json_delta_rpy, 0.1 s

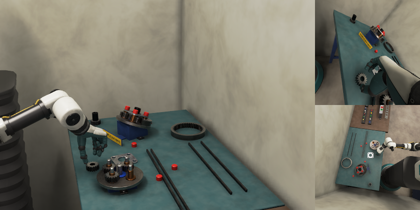R 366 -230 899, 2 1 -100, 71 70 2, 46, tips 15 17 124, 24 77 125, 6 77 125, -10 40 66, -22 40 59. Base. Camera 229 -1438 1491, 28 90 -33, 95 -30 -1

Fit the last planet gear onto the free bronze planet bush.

{"arm": {"position": {"x": 0.1, "y": 0.0, "z": -7.4}, "rotation": {"roll": 0.0, "pitch": 0.0, "yaw": -0.5}, "grip": 0.52}}
